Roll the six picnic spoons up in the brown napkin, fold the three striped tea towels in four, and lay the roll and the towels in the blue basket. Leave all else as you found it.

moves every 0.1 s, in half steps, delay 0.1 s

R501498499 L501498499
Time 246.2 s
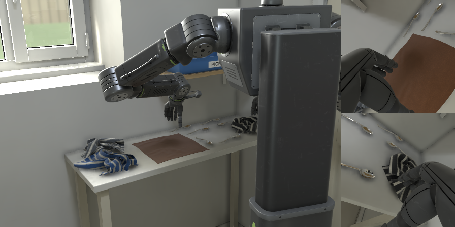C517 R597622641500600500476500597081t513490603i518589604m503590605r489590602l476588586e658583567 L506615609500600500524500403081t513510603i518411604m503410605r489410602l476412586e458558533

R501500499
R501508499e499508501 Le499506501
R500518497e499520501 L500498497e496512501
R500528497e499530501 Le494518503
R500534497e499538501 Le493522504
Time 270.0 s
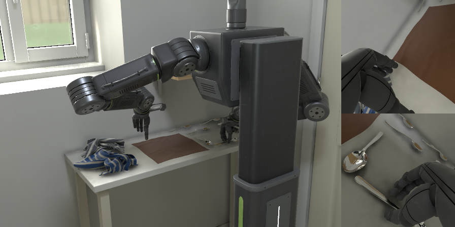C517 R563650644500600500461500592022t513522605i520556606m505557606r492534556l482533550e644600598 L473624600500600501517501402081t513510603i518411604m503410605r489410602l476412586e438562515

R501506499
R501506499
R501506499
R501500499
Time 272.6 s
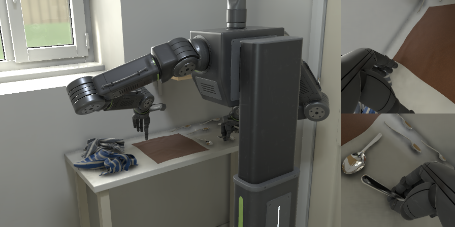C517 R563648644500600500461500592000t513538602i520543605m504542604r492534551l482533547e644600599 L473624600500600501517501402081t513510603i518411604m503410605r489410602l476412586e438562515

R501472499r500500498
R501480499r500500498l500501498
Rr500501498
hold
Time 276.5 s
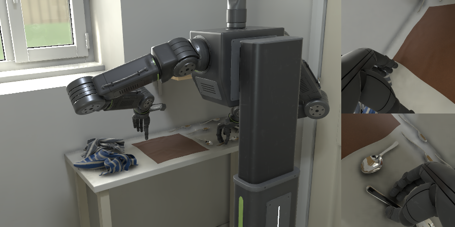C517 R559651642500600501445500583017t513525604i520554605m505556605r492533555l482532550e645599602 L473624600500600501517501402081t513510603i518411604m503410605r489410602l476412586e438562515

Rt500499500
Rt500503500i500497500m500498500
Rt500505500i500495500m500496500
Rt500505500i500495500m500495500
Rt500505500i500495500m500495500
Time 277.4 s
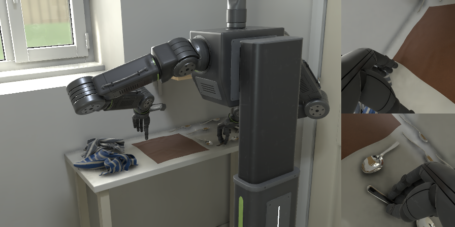C517 R559651642500600501445500583005t513530605i520548606m505548605r492534556l482533551e645599602 L473624600500600501517501402081t513510603i518411604m503410605r489410602l476412586e438562515

Rt500506497i499497498m500498498r500500499l501500499
Rt501512495i498495497m500496497r500500497l501500498
Rt502516494i498493497m499494497
Rl501500498
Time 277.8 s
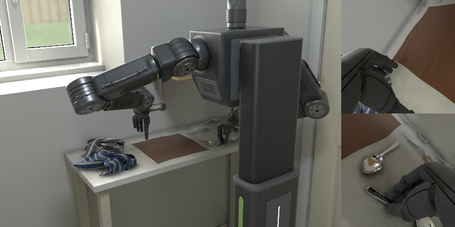C517 R559651642500600501445500583003t513531604i520546605m505547605r492534555l482533550e645599602 L473624600500600501517501402081t513510603i518411604m503410605r489410602l476412586e438562515

Rt501513495r500500498l501500498
Rt501508497i499494498m500495498r500500498
Rt500503499i500497499m501498499r500500498l500500498
hold
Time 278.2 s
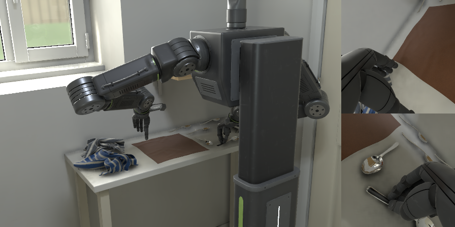C517 R559651642500600501445499583000t513536603i519546605m504546605r492534552l483533547e645599602 L473624600500600501517501402081t513510603i518411604m503410605r489410602l476412586e438562515

hold
R501492499
R501482499
R501474499
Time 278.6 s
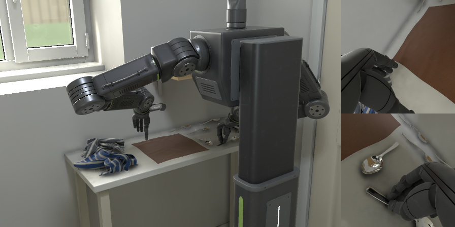C517 R559650642500600501445500583000t513536603i520545605m506547605r492533551l482533546e645599602 L473624600500600501517501402081t513510603i518411604m503410605r489410602l476412586e438562515

R501470499t500503499i499498499m499498499r500501500l500501500e507492516
R503470500t500504499i499497499e507492516
R503474500t500500502i500497501m500497501r500500505l500500504
hold
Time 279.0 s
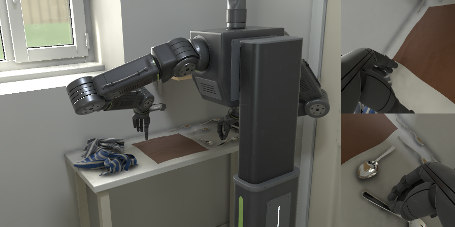C517 R559646642500600501445500583000t513537603i519544604m505545604r492534551l482534546e646598604 L473624600500600501517501402081t513510603i518411604m503410605r489410602l476412586e438562515

Rt500501501
Rt500506498i499495498m500497499r500500501
Rt500505499i499497499m500498499r500500498l500500499
Rt500504499
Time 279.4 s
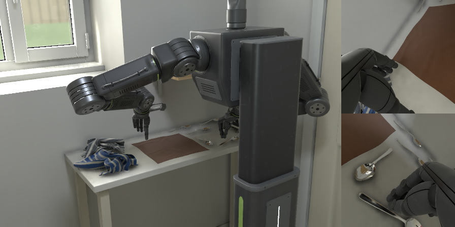C517 R559644642500600501445500583000t512535605i520542605m505543605r492534555l482533550e646597605 L473624600500600501517501402081t513510603i518411604m503410605r489410602l476412586e438562515

hold
Ri500499500
Rr500500501
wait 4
R510500505t501503499i499499499
R518500510500498500500t501502499i500500499m500499499l500500501
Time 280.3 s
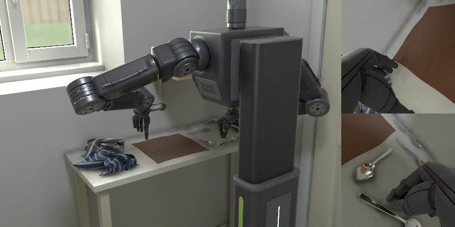C517 R559644642500600501445500583000t512536605i520542606m506543605r492533554l482533549e646597605 L473624600500600501517501402081t513510603i518411604m503410605r489410602l476412586e438562515

R525500515t500495500i501506500m500505500r500500501
R528500518500498500500t500498500i500502500m500502500
R528500518500498500500t500493500i500507500m500507500
R528500518500498500500t500498500i499502500m500502500
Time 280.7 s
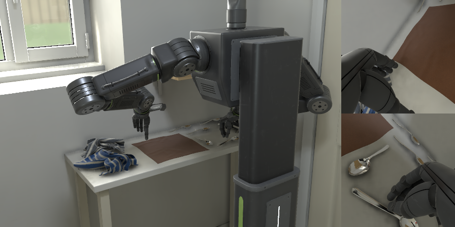C517 R562644644500600500444500583000t513533605i521546605m506546605r492533555l482533550e649594606 L473624600500600501517501402081t513510603i518411604m503410605r489410602l476412586e438562515

R526500516t500493500i500507500m500507500
R526500516500498500500t500498500i500502500m500502500
R526500516t500493500i500507500m500507500
R526500516500498500500t500498500i500502500m500501500
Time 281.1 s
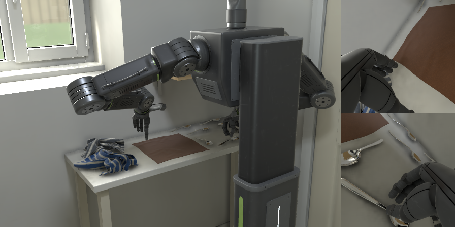C517 R567644648500600500443500582011t512528605i520551605m506551605r492533555l482533550e653590608 L473624600500600501517501402081t513510603i518411604m503410605r489410602l476412586e438562515

R526500516500498500500t500493500i500506500m500506500
R525500515500496500500t500489500i500510500m500510500
R518500510t500485500i500515500m500515500
Rt500488500
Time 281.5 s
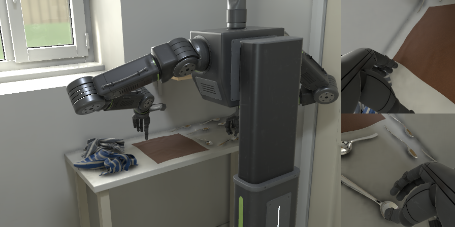C517 R571645651500600500442500581024t512521605i520558605m506558605r492533555l482533550e656585610 L473624600500600501517501402081t513510603i518411604m503410605r489410602l476412586e438562515

hold
hold
hold
hold
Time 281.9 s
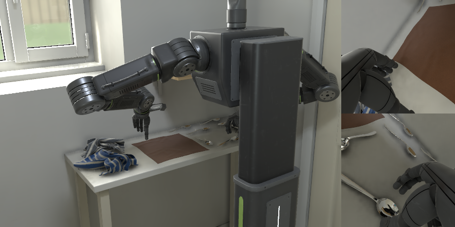C517 R572645651500600500441500581047t512509605i520569605m506569605r492533555l482533550e657584611 L473624600500600501517501402081t513510603i518411604m503410605r489410602l476412586e438562515

hold
R501500499
R501504499
R501508499
R501512499
R501514499
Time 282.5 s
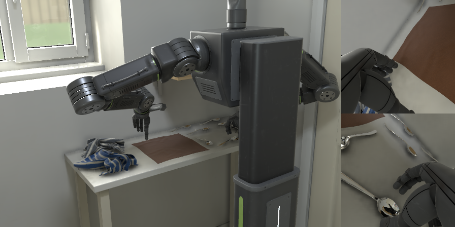C517 R572646652500600500441500581047t512509605i520569605m506569605r492533555l482533550e657584611 L473624601500600501517501402081t513510603i518411604m503410605r489410602l476412586e438562515

R501514499
R501514499
R500512497
R500514497
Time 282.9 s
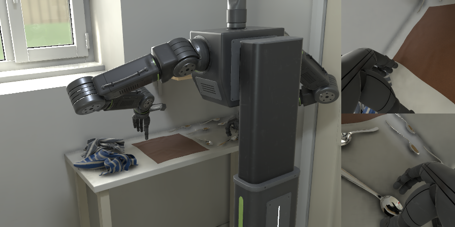C517 R572648652500600500441500581047t512509605i520569605m506569605r492533555l482533550e656586610 L473624601500600501517501402081t513510603i518411604m503410605r489410602l476412586e438562515

R501514499
R501510499
hold
hold
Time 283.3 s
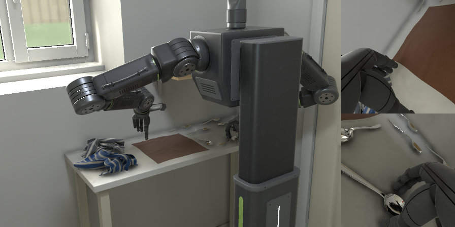C517 R572650651500600500441500581047t512509605i520569605m506569605r492533555l482533550e655587609 L473624600500600501517501402081t513510603i518411604m503410605r489410602l476412586e438562515

hold
Rt500504500i500496500m500496500
Rt500505500i500495500m500495500
Rt500505500i500495500m500495500
Rt500505500i500495500m500495500
Rt500504500i500495500m500495500
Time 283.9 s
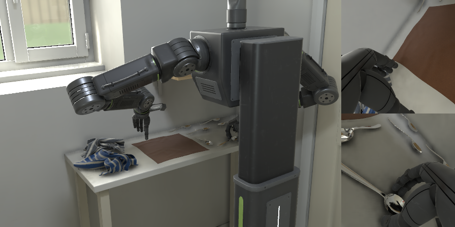C517 R572650651500600500441500581039t512513605i520565605m506565605r492533555l482533550e655587609 L473624601500600501517501402081t513510603i518411604m503410605r489410602l476412586e438562515

Rt500505500i500495500m500495500
Rt500505500i500495500m500495500
Rt500505500i500495500m500495500
Rt500506500i500495500m500495500
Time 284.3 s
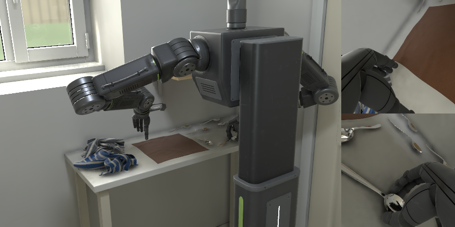C517 R572650651500600500441500581028t513519605i520559605m506559605r492533555l482533550e655587609 L473624600500600501517501402081t513510603i518411604m503410605r489410602l476412586e438562515

Rt500506500i500495500m500495500
Rt500506500i500495500m500495500
Rt500506500i500495500m500495500
Rt500506500i500495500m500494500
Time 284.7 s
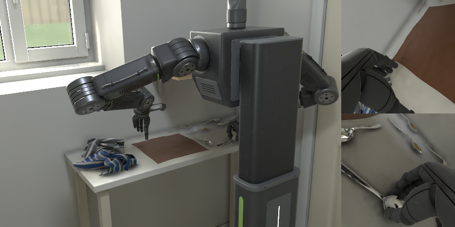C517 R572650651500600500441500581015t513525605i520553605m506553605r492533555l482533550e655587609 L473624600500600501517501402081t513510603i518411604m503410605r489410602l476412586e438562515

Rt500506500i500495500m500494500
Rt500507500i500494500m500494500
Rt500502499i500494500
Rt500505498i499499499m499498498
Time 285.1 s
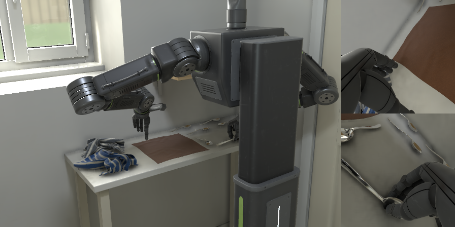C517 R572650651500600500441500581004t513530606i520546606m506547606r492533555l482533550e655587609 L473624600500600501517501402081t513510603i518411604m503410605r489410602l476412586e438562515

Rt501512496i498497498m499495497r500500499l500500499
Rt502519493i498495497m499493496r500500497l501500498
Rt502520492i498492497m499492496
Ri498491496l501500498
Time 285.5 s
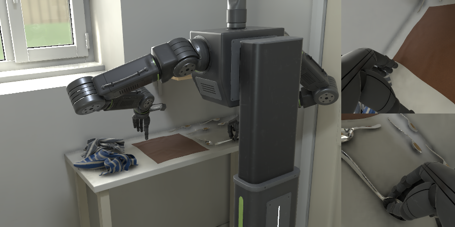C517 R572650651500600500441500581000t513533605i519546605m505546605r492533554l482533549e655587609 L473624600500600501517501402081t513510603i518411604m503410605r489410602l476412586e438562515

Rt502517493m500491496r500500498l500500498
Rr500500498
Rr500500498l500500498
hold
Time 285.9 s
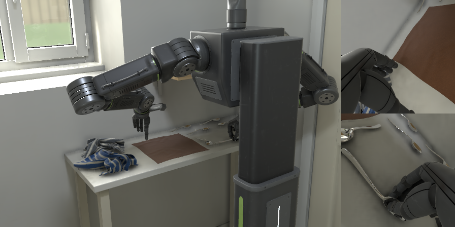C517 R572650651500600500441500581000t513534604i519545605m506545605r492533551l482533546e655587609 L473624600500600501517501402081t513510603i518411604m503410605r489410602l476412586e438562515

Rr500500498l500501498
hold
hold
R501490499t501517493r499501499l500501499
R501480499
